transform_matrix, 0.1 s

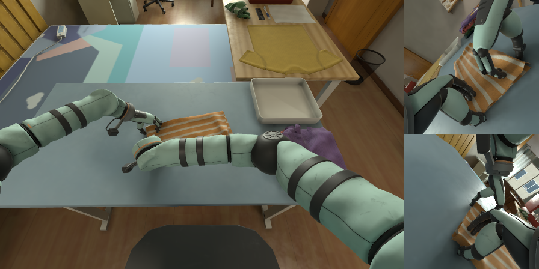R 427 167 793, 2 1 -100, 97 24 2, 34, tips 12 14 105, 18 61 105, 3 60 105. L 523 198 793, 1 -1 -100, -28 96 -2, 35, tips 12 -12 105, 18 -60 105, 3 -59 105. Base. Head 0 50. Camera 123 2 1371, 55 0 -83, 0 -100 0
right matrix: -0.241 0.970 0.017 0.427 0.970 0.241 0.007 0.167 0.002 0.018 -1.000 0.793; gripper: 0.034; thumb: 0.012 0.014 0.105; index: 0.018 0.061 0.105; middle: 0.003 0.060 0.105
left matrix: -0.960 -0.281 0.010 0.523 -0.281 0.960 -0.013 0.198 -0.006 -0.015 -1.000 0.793; gripper: 0.035; thumb: 0.012 -0.012 0.105; index: 0.018 -0.060 0.105; middle: 0.003 -0.059 0.105
base: 0.000 0.000 0.000
head: 0.001 0.874

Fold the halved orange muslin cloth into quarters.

right matrix: -0.240 0.971 0.014 0.431 0.971 0.240 0.004 0.167 0.001 0.014 -1.000 0.789; gripper: 0.016; thumb: 0.012 0.018 0.104; index: 0.018 0.056 0.105; middle: 0.003 0.055 0.105
left matrix: -0.960 -0.281 0.010 0.524 -0.281 0.960 -0.015 0.196 -0.005 -0.017 -1.000 0.789; gripper: 0.024; thumb: 0.013 -0.019 0.105; index: 0.018 -0.054 0.105; middle: 0.003 -0.054 0.105
head: 0.003 0.871
